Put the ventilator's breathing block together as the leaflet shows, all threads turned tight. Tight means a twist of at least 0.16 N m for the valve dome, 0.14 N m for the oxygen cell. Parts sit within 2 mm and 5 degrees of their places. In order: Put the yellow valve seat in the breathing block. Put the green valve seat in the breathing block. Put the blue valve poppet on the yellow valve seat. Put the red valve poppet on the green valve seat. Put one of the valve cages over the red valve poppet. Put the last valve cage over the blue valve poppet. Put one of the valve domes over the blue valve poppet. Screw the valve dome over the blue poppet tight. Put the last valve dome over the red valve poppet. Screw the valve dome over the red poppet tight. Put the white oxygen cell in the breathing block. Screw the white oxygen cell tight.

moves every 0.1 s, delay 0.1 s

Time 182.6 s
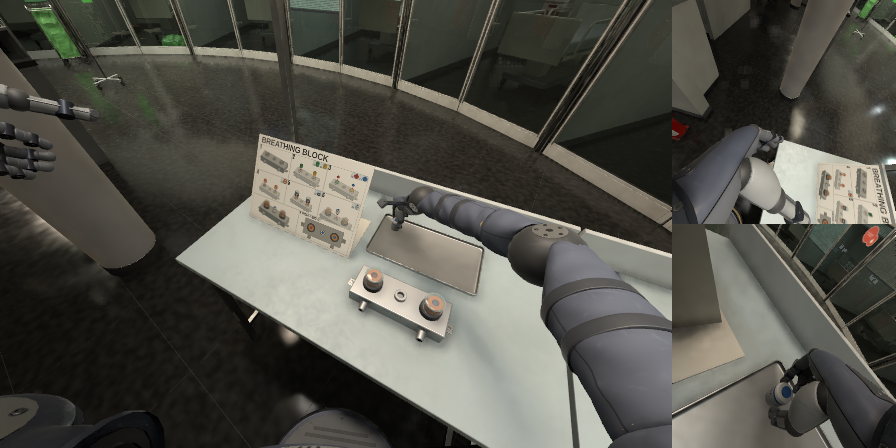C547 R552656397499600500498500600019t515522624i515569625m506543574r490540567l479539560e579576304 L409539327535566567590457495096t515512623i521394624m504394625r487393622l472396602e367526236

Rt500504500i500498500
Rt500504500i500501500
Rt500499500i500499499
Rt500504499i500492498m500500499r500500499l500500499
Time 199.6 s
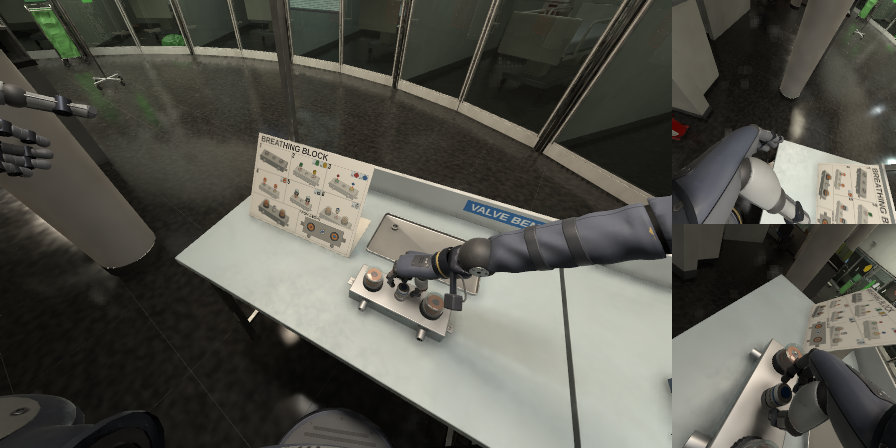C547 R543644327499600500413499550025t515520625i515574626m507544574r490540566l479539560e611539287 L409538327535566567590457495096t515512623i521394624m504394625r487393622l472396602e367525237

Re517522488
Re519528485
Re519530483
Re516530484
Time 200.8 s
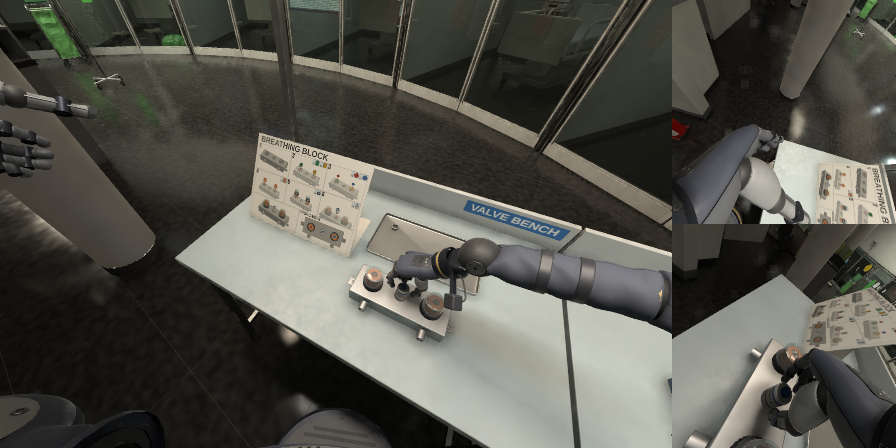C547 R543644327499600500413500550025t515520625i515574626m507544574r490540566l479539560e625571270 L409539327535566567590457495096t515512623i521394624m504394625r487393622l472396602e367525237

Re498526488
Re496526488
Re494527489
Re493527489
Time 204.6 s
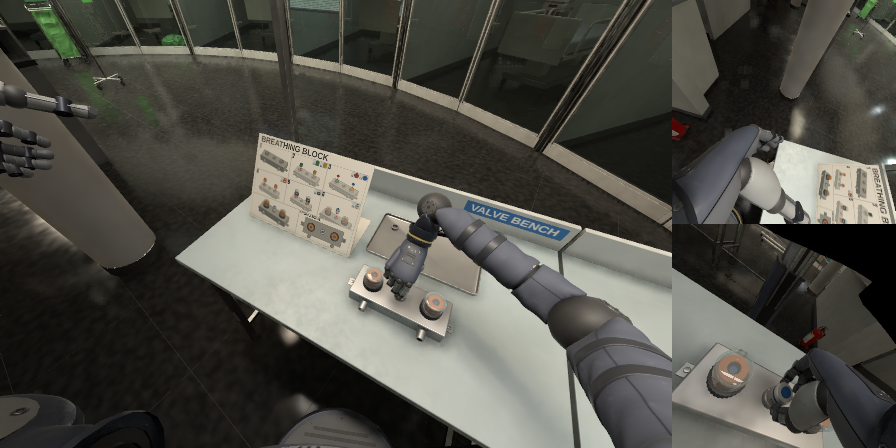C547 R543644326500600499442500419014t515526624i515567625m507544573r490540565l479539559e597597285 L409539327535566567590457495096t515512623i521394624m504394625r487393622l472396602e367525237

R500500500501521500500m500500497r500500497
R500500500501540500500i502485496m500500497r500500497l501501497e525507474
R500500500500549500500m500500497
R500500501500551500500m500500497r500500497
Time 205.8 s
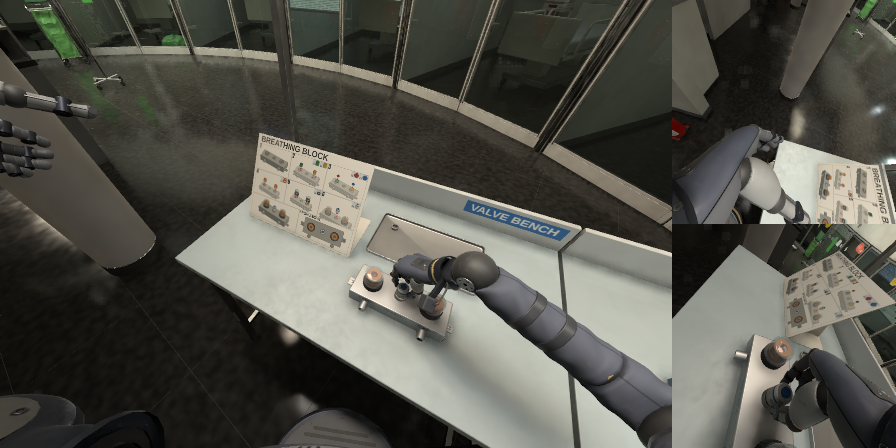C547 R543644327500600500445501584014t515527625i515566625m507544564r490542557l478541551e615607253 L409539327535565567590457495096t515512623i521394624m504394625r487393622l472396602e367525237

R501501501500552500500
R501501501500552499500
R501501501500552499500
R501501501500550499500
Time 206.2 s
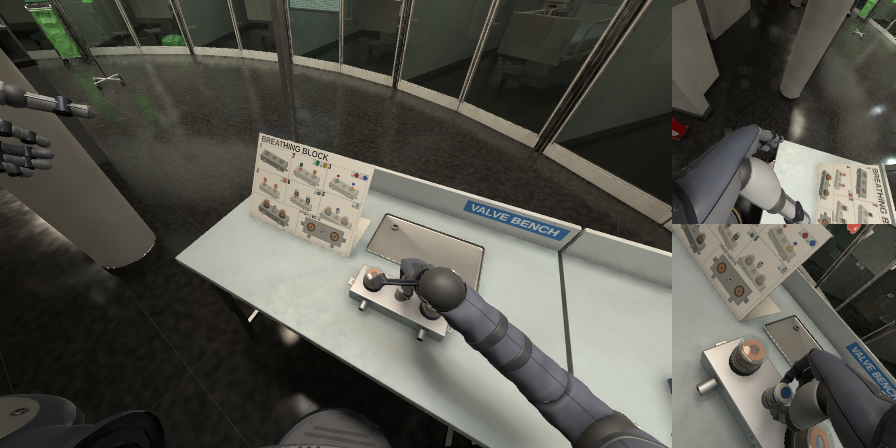C547 R543644327499600500519500598014t514526625i515566625m507545563r490542556l478542551e600620251 L409539327535566567590457495096t515512623i521394624m504394625r487393622l472396602e367525237

R501500500500542499500
R500500500499534498500
R500500502499530499500e444516500
R500500500500523499500e440517488
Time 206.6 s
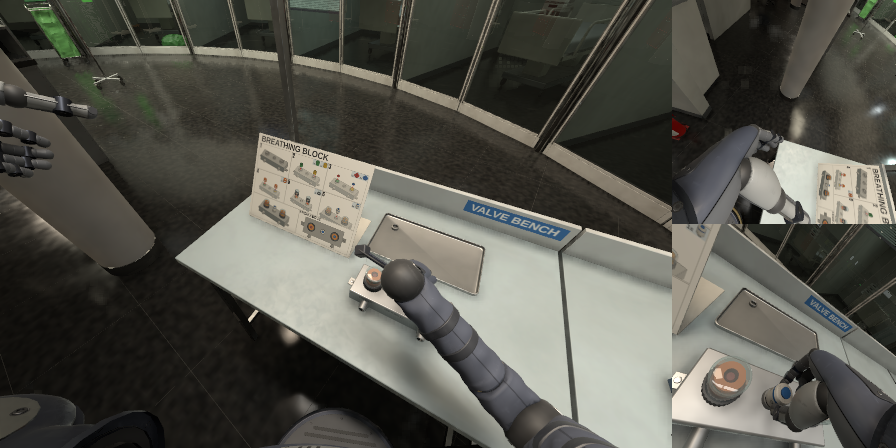C547 R543644327500600500571500570015t514525625i515565625m507545563r490542556l478542551e580628255 L409539327535566567590457495096t515512623i521394624m504394625r487393622l472396602e367525237

R500500499500511499500t504516496i502489497r500501500
Rt504517495i502488496
hold
hold
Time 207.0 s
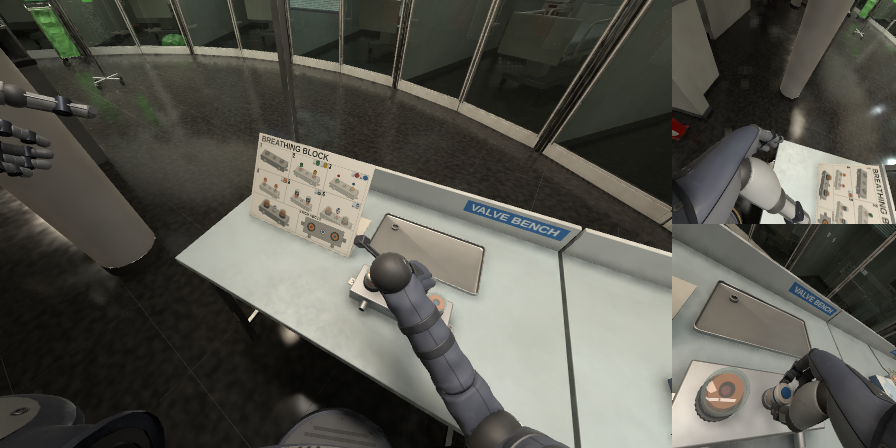C547 R543644327500600500581500558014t514526624i515566625m507545563r490543556l478542551e565632253 L409539327535566567590457495096t515512623i521394624m504394625r487393622l472396602e367525237

Rt502508499i501493499
Rt499500500i500501500
Rt500499500i500502500
Rt500498500i500503500
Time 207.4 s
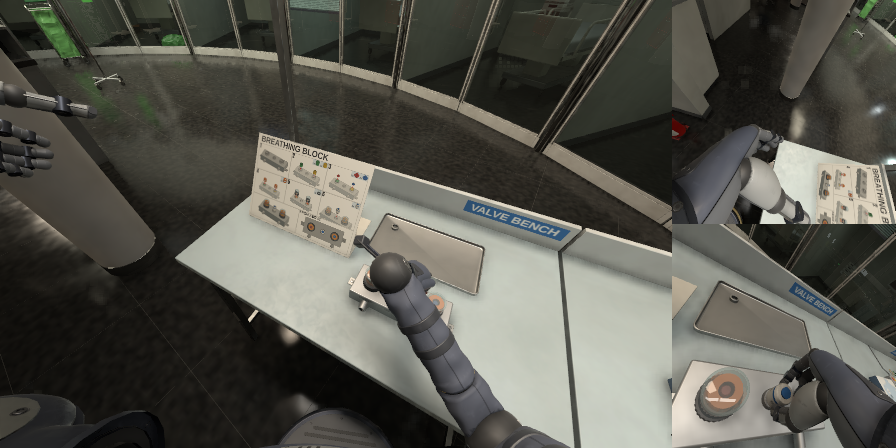C547 R543644327500600500581500558016t513525625i515567626m507545563r490543556l478542551e565632253 L409539327535565567590457495096t515512623i521394624m504394625r487393622l472396602e367525237

Rt500497500i500504500
Rt501494500i500507500m500499503r500499502l500499501
Rm500498507r500498505l501498505
Rt501497500m500498507r500499504l500499504
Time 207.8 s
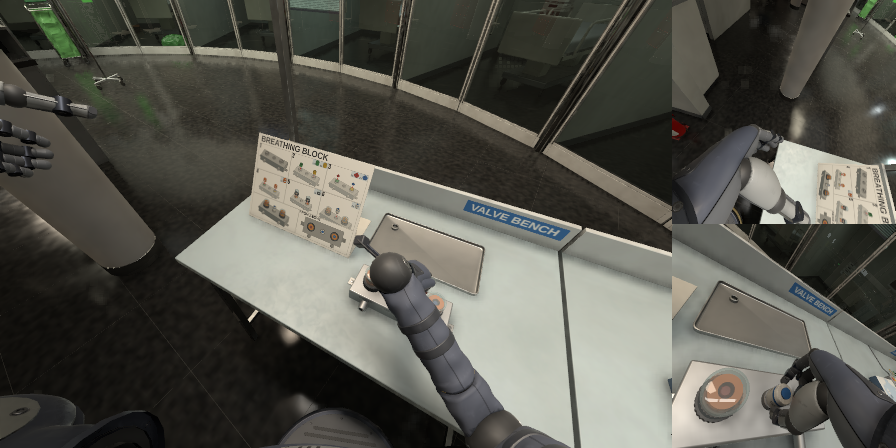C547 R543644327500600500581500558024t514519625i515573625m507544566r490542558l478540552e565632253 L409539327535566567590457495096t515512623i521394624m504394625r487393622l472396602e367525237

Ri500501500m499499507r500497504l501498504
Rm499500505r500498504l501499504
R500500500499489500500t501501500l501499504
R500501500499468500500l500501503
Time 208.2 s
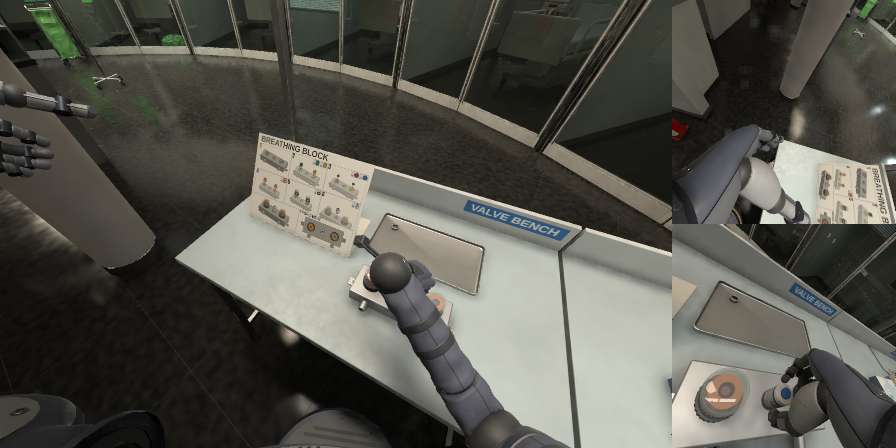C547 R543644327500600500580500560025t514519625i515575625m506543573r490540563l479539557e565632253 L409539327535566567590457495096t515512623i521394624m504394625r487393622l472396602e367525237

R501501500500454500500r500500502l500500502
R501500499500449501500l500500501
R500499499500448501500m500500501
R500499500500449501500r500501501
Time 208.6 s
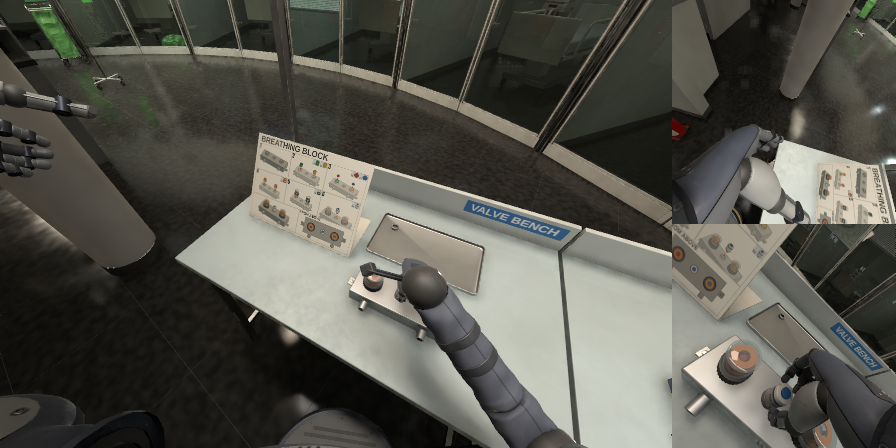C547 R543645327501600499515501599025t515519625i515575625m506543574r490539565l478539559e587628246 L409538327535565567590457495096t515512623i521394624m504394625r487393622l472396602e367525237

R499500500500449501500
R499499500500448501500
R500499500500448501500
R501500500500449501500
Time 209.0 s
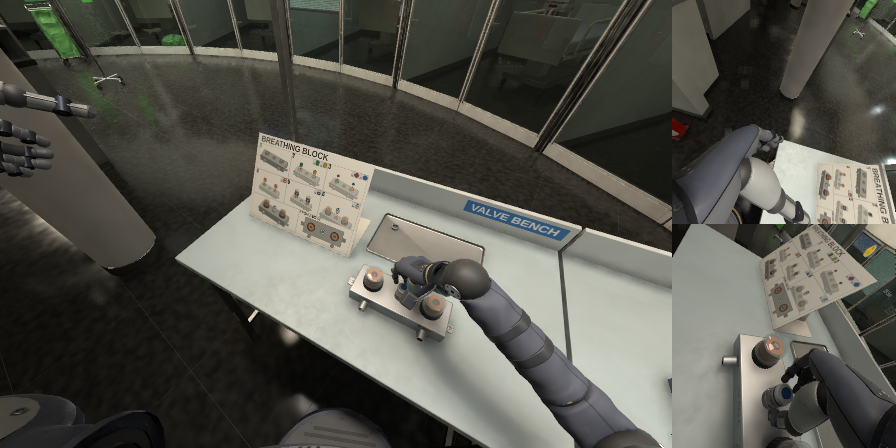C547 R543645327502600500450501586025t515519625i515575625m506543574r490540566l478539559e602620247 L409539327535565567590457495096t515512623i521394624m504394625r487393622l472396602e367525237

R501500500499449502500
R500499500499449502500
R500499500500449501500
R500499500500449501500e486491536
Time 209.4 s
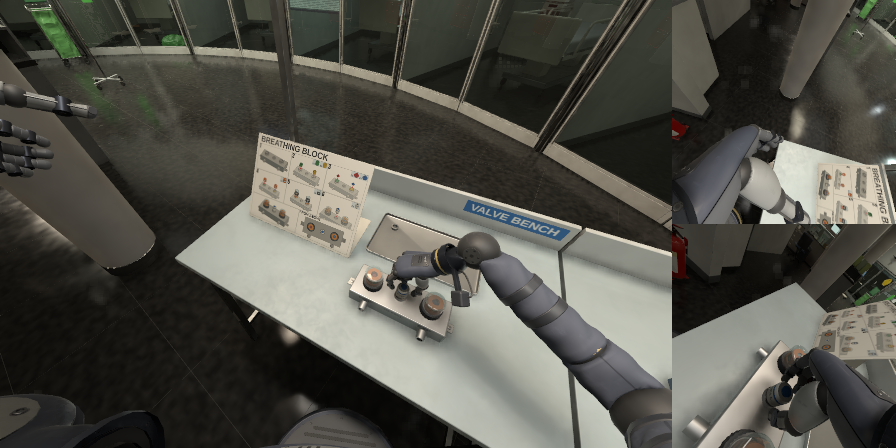C547 R543645326501600500402501518025t515519625i515575625m506543574r490540566l478539559e610607260 L409538327535565567590457495096t515512623i521394624m504394625r487393622l472396602e367525237

R499499500499449501500
R499499500499448500500
R500500500500448500500
R500500500500449500500e479480538
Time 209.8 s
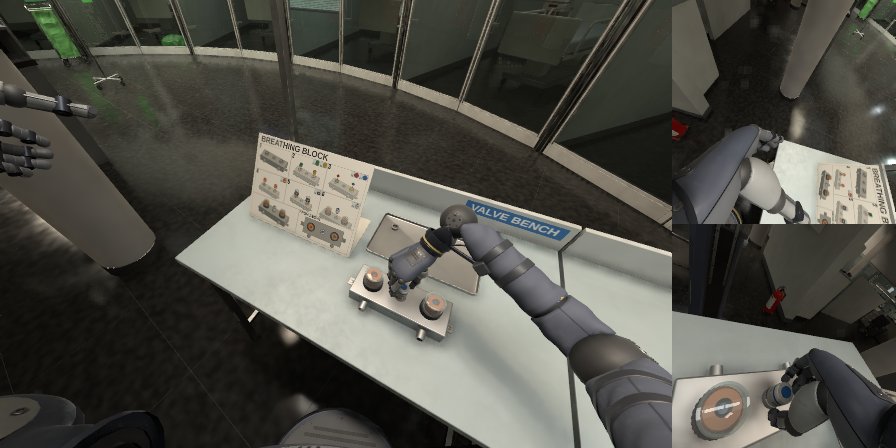C547 R543645326500600500417500444025t515519625i515575625m506543574r490540566l478539559e601603277 L409539327535566567590457495096t515512623i521394624m504394625r487393622l472396602e367525237

R500499500500461500500e487477531
R501499500500481500500
hold
hold
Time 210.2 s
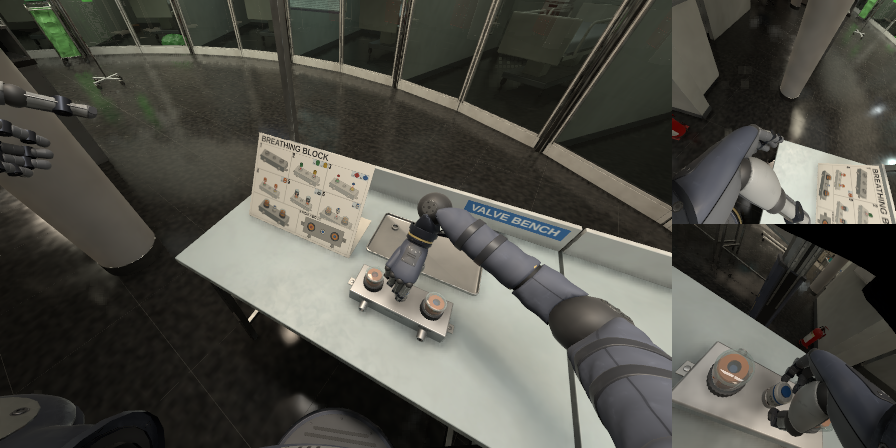C547 R543644326500600500443500418025t515519625i515575625m506543574r490540566l478539559e598597284 L409539327535566567590457495096t515512623i521394624m504394625r487393622l472396602e368525236

hold
Rt500506500i500495500
hold
Rt500506500i500495500
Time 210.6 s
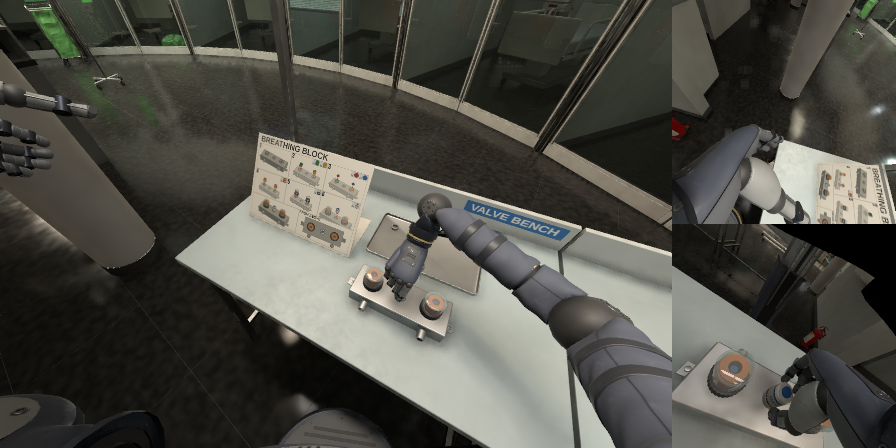C547 R543644326500600500442500418021t515522625i515573626m506543574r490540566l478539559e597597284 L409538327535566567590457495096t515512623i521394624m504394625r487393622l472396602e367525237

Rt500505500i500495500
Rt500505500i500495500
Rt500501500i500495500
Rt500503499i500497499
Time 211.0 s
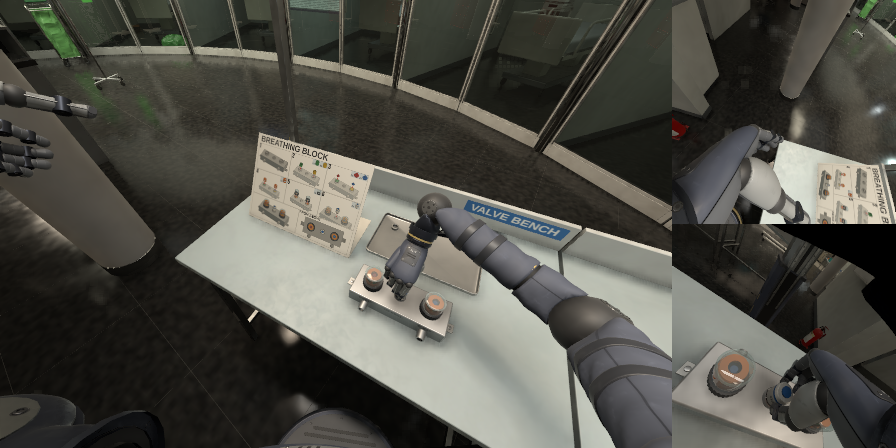C547 R543644326500600500442500418014t515526625i515568626m506543574r490540566l478539559e597597284 L409538327535566567590457495096t515512623i521394624m504394625r487393622l472396602e367525237

Rt501509498i501492498m500501498r500500499l501501499
Rt501515496i501487496m500500497r500500497l501500497
Rt501516496i501486496m500500497
R500500500500511500500i502486496m500500497r500500497l501500497
R499500500500532500500m500500497r500500497l501501497
R500500500500547500500m500500497
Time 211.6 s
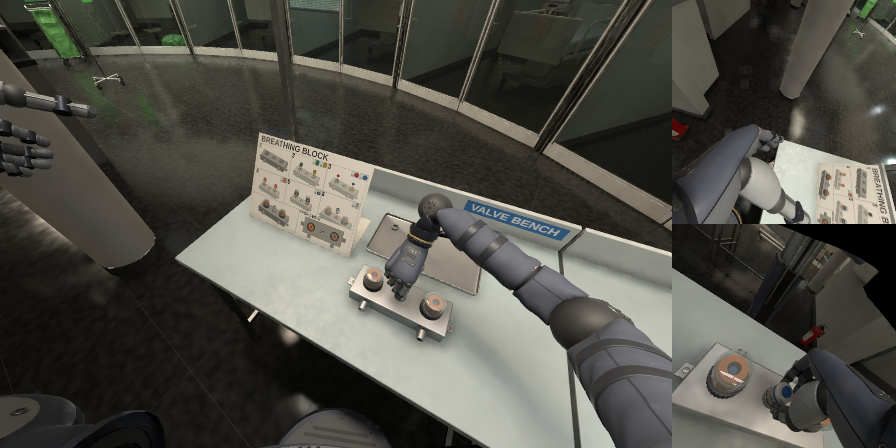C547 R543645326500600500437500422013t515527625i515567625m506543571r490540563l479539556e598598283 L409538327535566567590457495096t515512623i521394624m504394625r487393622l472396602e367525236

R500500500500551500500m500500497r500500497l500500498e529507465
R500500501500551500500m500500497r500501497l500500498
R500500501501551500500
R500500501501551500500t502515496m500500497r500501498l500501498
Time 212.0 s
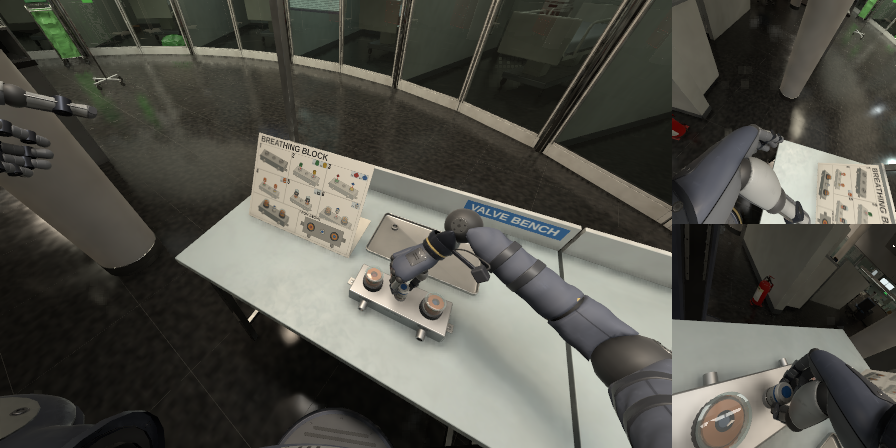C547 R543645326501600499401501484013t514528625i516567625m506544567r490540559l479540554e609601269 L409538327535566567590457495096t515512623i521394624m504394625r487393622l472396602e367525237

R500500501500551500500
R500500501500551501500m500501498r500501498
R500500501501551501500e496517476
R500500501501551500500m500501498l500501499
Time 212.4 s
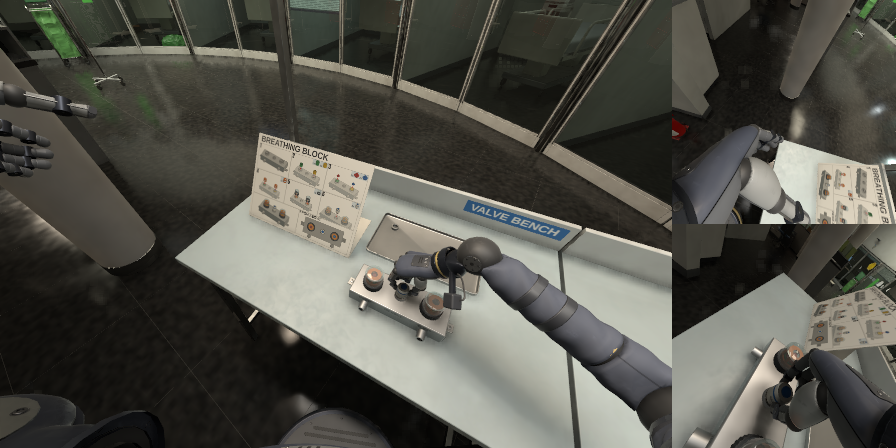C547 R543645326501600499418501557013t515527625i516566625m506544564r490541557l479541552e616604256 L409538327535565567590457495096t515512623i521394624m504394625r487393622l472396602e367525237

R500500501500552499500t502515496r499501499
R500500502500552499500
R501500502500552499500
R501500501500552499500
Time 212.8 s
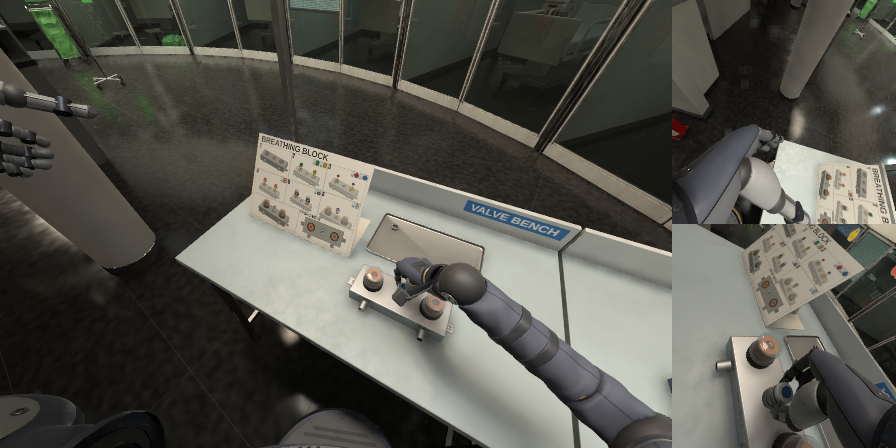C547 R543645327500600500481500598013t515527625i516566625m506545562r490542556l478542551e606616250 L409539327535566567590457495096t515512623i521394624m504394625r487393622l472396602e367525237

R501500501500552499500
R501500501500547499500
R501500501500540499500
R500499501500534499500e451512507
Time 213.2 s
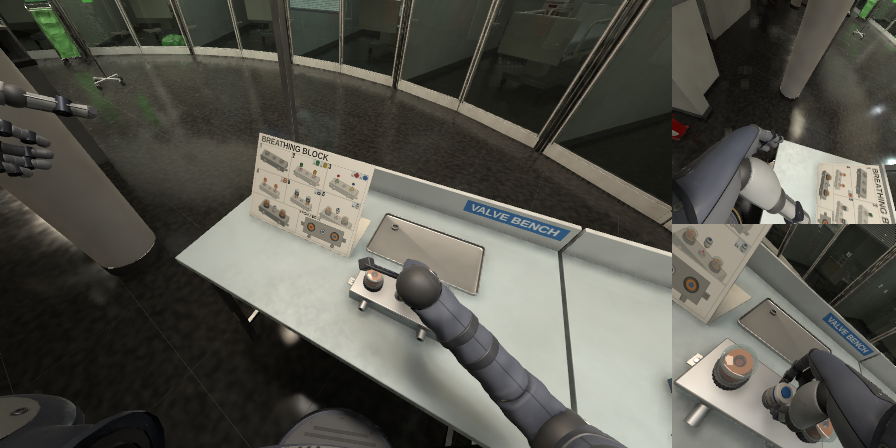C547 R543645327499600500553500585014t515527625i516566625m506545562r490542556l478542551e585627253 L409539327535566567590457495096t515512623i521394624m504394625r487393622l472396602e367525237

R500499501499527499500e440515495
R501500500499515499500
Rt504517496i501489497r500501500e484502498
hold
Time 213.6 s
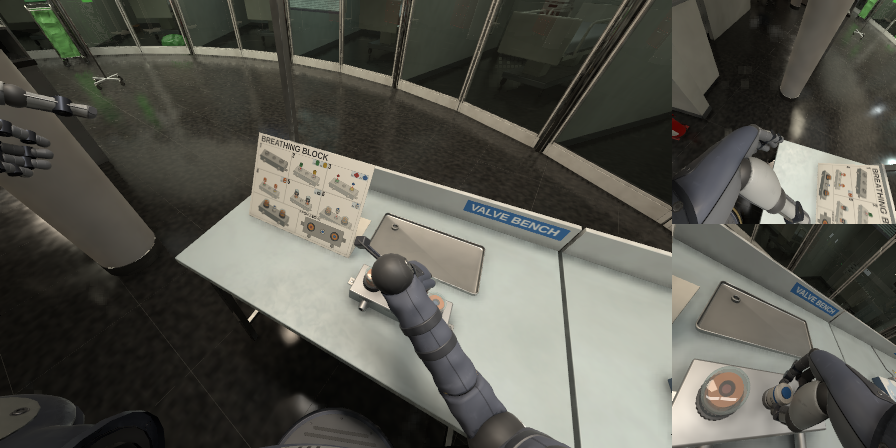C547 R544645327500600501581500558014t514526625i516565625m506545562r490542556l478542551e565632252 L409539327535566567590457495096t515512623i521394624m504394625r487393622l472396602e368525237

hold
Rt502510498i501493499
Rt499502500i500499500
Rt499499500i500501500r500499500
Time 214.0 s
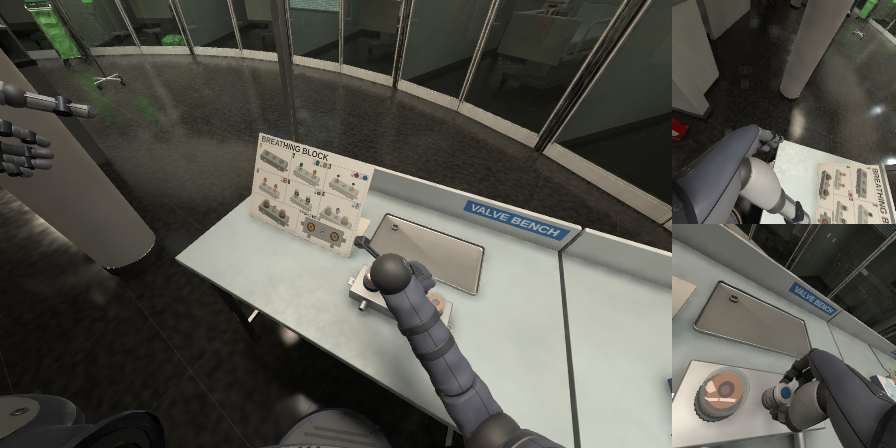C547 R543645327500600501581500558015t515526625i516566625m506545562r490543556l478542551e564632252 L409539327535566567590457495096t515512623i521394624m504394625r487393622l472396602e367525237

R500500500499500500500t499498500i500503500
Rt500497500i500504500
Rt500494499i500507500m500500502r500500501l500499501
Rm500499506r500499502
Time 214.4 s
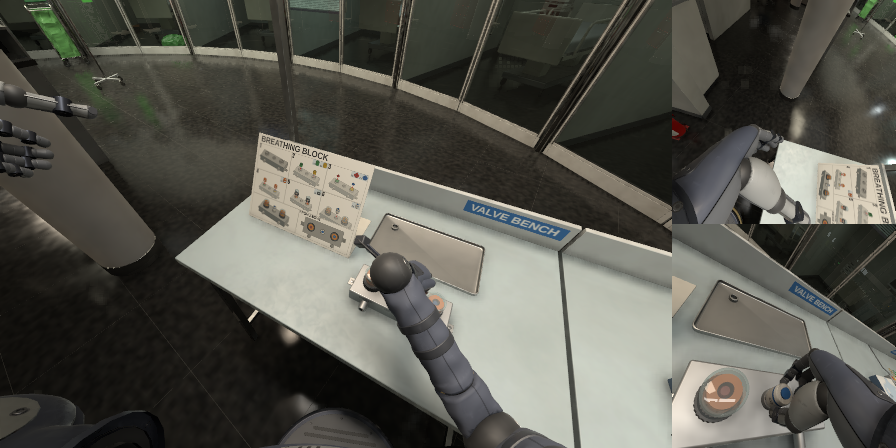C547 R543645327500600500581500558021t515522625i516570626m506545563r490542556l478541551e564632252 L409539327535566567590457495096t515512623i521394624m504394625r487393622l472396602e367525237

Rt500497500m500498507r500498506l501498505
Ri499502500m500499508r500499504l501499504
Rt500501500m500500506r500499503l501498504
R500500500500492500500r500500502l500500504
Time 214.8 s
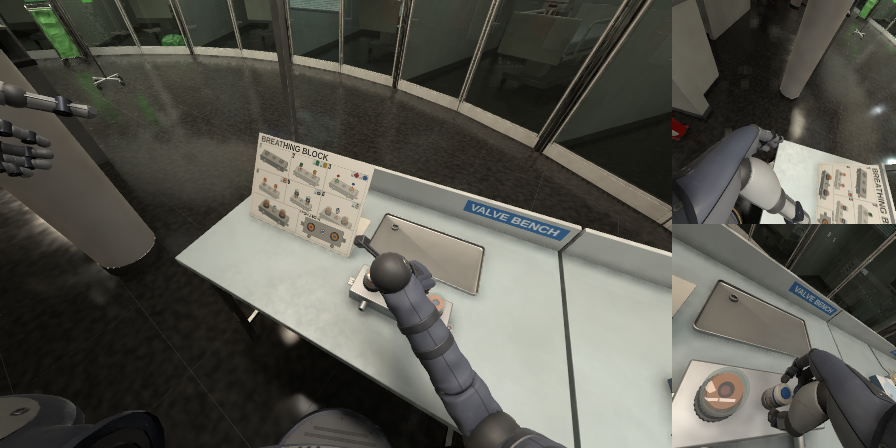C547 R543645327500600500581500558025t515518625i515574625m506543571r490541561l479540555e564632252 L409539327535566567590457495096t515512623i521394624m504394625r487393622l472396602e367525237

R500500500500472500500m500500502r500500502l500500504
R500500500500456500500r500500502e547496485
R501500500500450500500m500500501r500500502
R501500500500448501500r500500502
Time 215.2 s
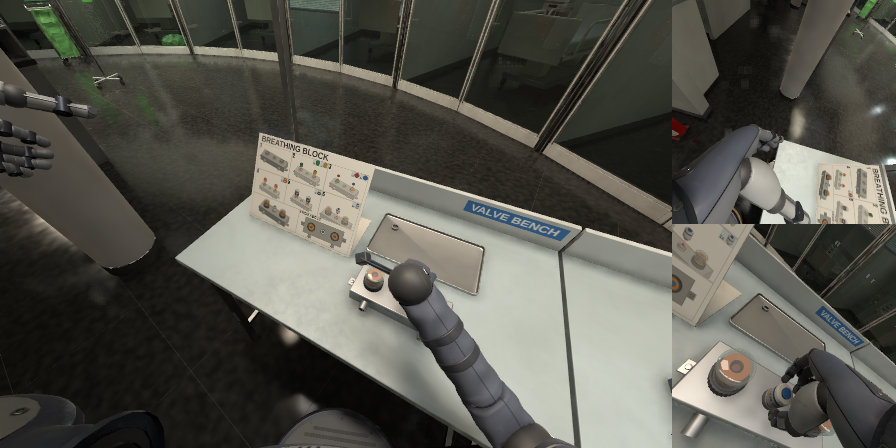C547 R543645327501600500547500588025t515519624i515575625m506543573r490540563l478539559e575631249 L409539327535565567590457495096t515512623i521394624m504394625r487393622l472396602e367525237

R500500500500448501500r500500502
R499500499500449501500
R499499500500449501500r500500501
R500499500500448501500
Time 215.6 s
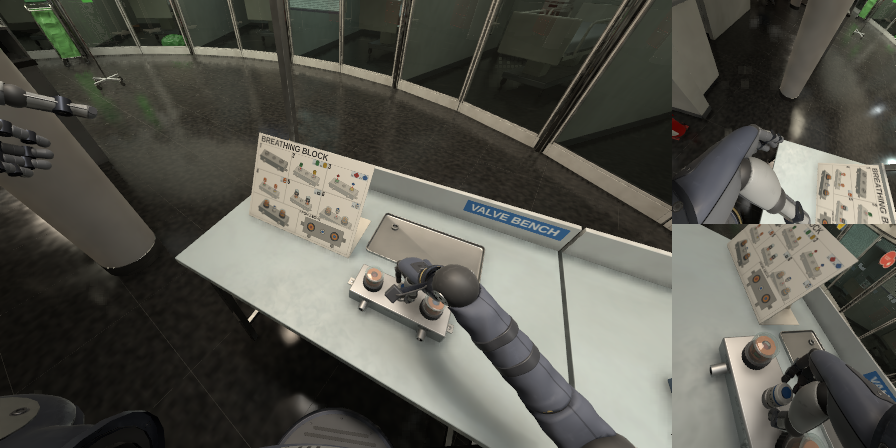C547 R543645327501600499472501596025t515519624i515575625m506543574r490540566l478539559e597623245 L409539327535565567590457495096t515512623i521394624m504394625r487393622l472396602e367525237

R501499500500448501500
R501499500499449501500
R500499500499449501500
R500499501500449501500e496488531
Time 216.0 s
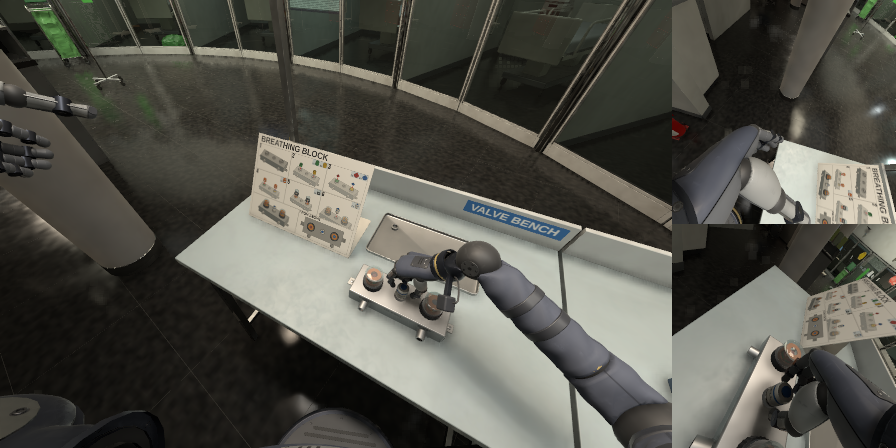C547 R543645326502600500413502549025t515519624i515575625m506543574r490540566l478539559e610611253 L409538327535565567590457495096t515512623i521394624m504394625r487393622l472396602e367525237

R500500500500449501500
R499500500499449501500
R500499500499449501500
R500499500499448500500
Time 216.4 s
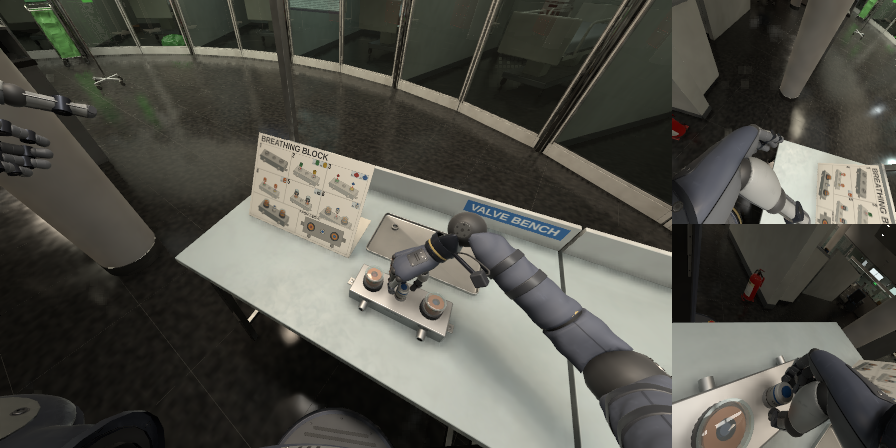C547 R543645326500600500406500465025t515519624i515575625m506543574r490540566l478539559e604604272 L409538327535565567590457495096t515512623i521394624m504394625r487393622l472396602e367525237

R500499500500448500500
R500499500500457500500e482480531
R500500500500477500500
hold
